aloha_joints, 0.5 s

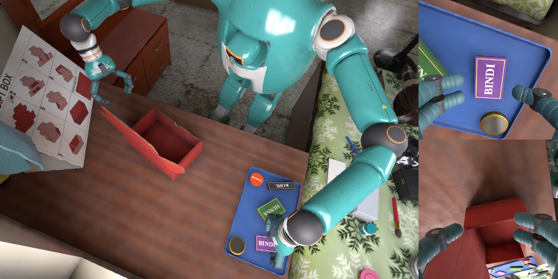R joints 69 65 -34 91 95 -91 -133, 530 -242 149, 0 37 -93, -99 15 6, 60, tips 0 -39 138, 12 38 139, -12 38 139. L joints 72 70 -54 70 84 -82 -131, 561 431 44, 1 -1 -100, 84 55 0, 54, tips 0 36 134, 12 -35 135, -12 -35 136. Torso joints 433. Base. Camera 782 309 796, -43 -27 -86, -62 78 6
[1.248, 1.218, -0.945, 1.228, 1.470, -1.429, -2.289, 0.43, 0.000, 0.036, 0.134, 0.012, -0.035, 0.135, -0.012, -0.035, 0.136, 1.202, 1.130, -0.592, 1.595, 1.650, -1.582, -2.325, 0.47, 0.000, -0.039, 0.138, 0.012, 0.038, 0.139, -0.012, 0.038, 0.139, 0.433, 0.000, 0.000, 0.000]

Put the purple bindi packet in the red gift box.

[1.232, 1.201, -0.950, 1.211, 1.454, -1.402, -2.305, 0.43, 0.000, 0.036, 0.135, 0.012, -0.035, 0.136, -0.012, -0.036, 0.136, 1.202, 1.130, -0.592, 1.594, 1.651, -1.582, -2.326, 0.48, 0.000, -0.040, 0.137, 0.012, 0.038, 0.139, -0.012, 0.038, 0.139, 0.433, 0.000, 0.000, 0.000]
